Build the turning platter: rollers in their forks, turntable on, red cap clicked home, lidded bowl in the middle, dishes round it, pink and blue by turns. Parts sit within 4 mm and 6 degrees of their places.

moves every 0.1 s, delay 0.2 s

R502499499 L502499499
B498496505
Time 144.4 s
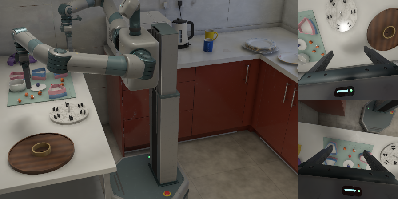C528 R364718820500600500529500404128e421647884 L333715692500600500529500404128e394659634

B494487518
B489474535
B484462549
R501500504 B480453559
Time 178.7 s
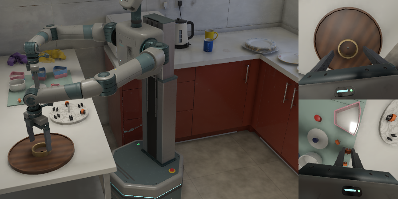C528 R324756755499600500537501407025e333693839 L362764617500600500579500439120e445689637

R564501475500488499500
R563502474500488499500
R563503475500487499500
R563503475500487499500
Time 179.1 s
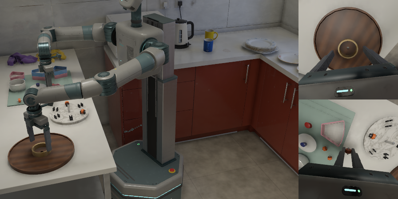C528 R343754747499600500549501413025e332694829 L362764617500600500579500439120e445689637

R564503475500487499500
R564503474500487499500e504506443
R563503475500488499500e507505441
R559507476500489500500
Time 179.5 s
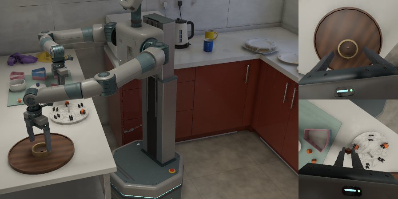C528 R364756738499600500561501421025e331696813 L362764617500600500579500439120e445689637

R552512480500490500500
R536517486
R521519493
R508514498499499499500
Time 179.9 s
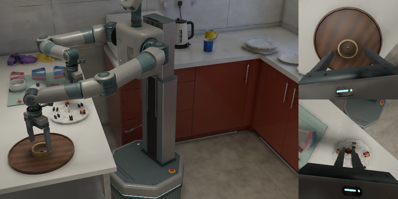C528 R387758729499600501573501431025e334699793 L362764617500600500579500439120e445689637

hold
hold
hold
hold
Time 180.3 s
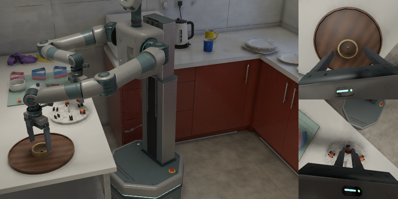C528 R392764727500600500575500434025e336703789 L362764617500600500579500439120e445689637

hold
hold
R500499502
hold
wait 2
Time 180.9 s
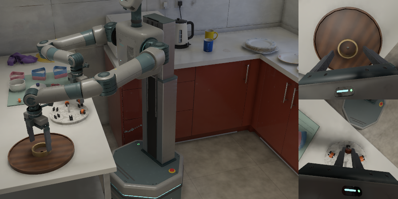C528 R392764727500600500575500434025e336703789 L362764617500600500579500439120e445689637

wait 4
R501501500
R501503500
R500504501
R500505501
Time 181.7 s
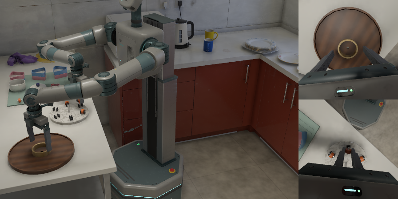C528 R392764727500600500575500434025e336703790 L362764617500600500579500439120e445689637

R500505501
R501505501
R501499501
hold
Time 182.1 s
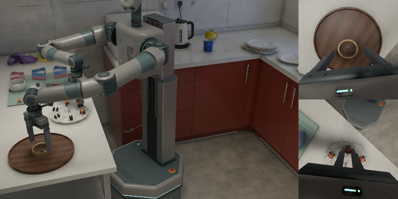C528 R392765727500600500575500434025e336704790 L362764617500600500579500439120e445689637

hold
hold
hold
hold
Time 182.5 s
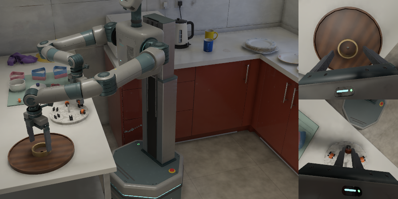C528 R392765727500600500575500434025e336704790 L362765617500600500579500439120e445689637

R501496501
R501494501
R501494500
hold
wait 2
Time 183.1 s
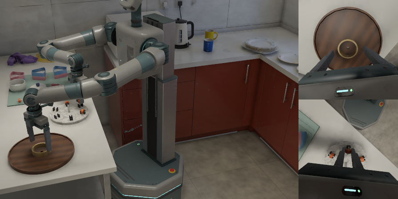C528 R392764727500600500575500434025e336703790 L362764617500600500579500439120e445689637

R500499501
hold
hold
R501500501
R501503501
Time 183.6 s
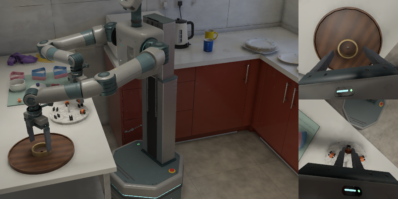C528 R392764727500600500575500434025e336703790 L362764617500600500579500439120e445689637

R501505501
R501506501
R501506501
R501506501
R501506501
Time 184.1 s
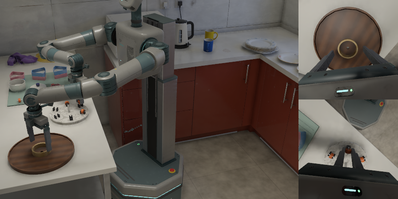C528 R392765727500600500575500434025e336704790 L362764617500600500579500439120e445689637

R501506501
R501506501
R501507501
R500505501
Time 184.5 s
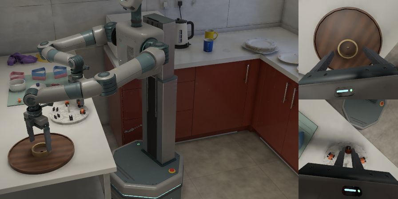C528 R392768727500600500575500434025e336706790 L362764617500600500579500439120e445689637

hold
hold
hold
R501500501500500501515
